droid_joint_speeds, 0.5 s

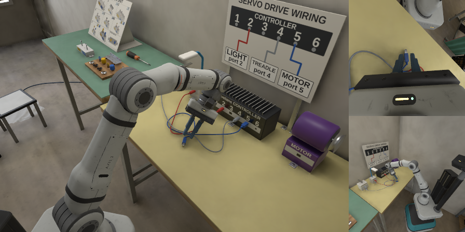R joints 36 31 84 1 105 137, 424 -262 48, -49 39 -78, 2 90 44, 18. Torso joints 264. Base. Camera -245 -354 681, 76 17 -63, 20 -98 -1

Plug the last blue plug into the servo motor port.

[-0.13, -0.16, 0.18, -0.22, -0.27, 0.18, 0.84, 0.000, 0.000, 0.000, 0.000]
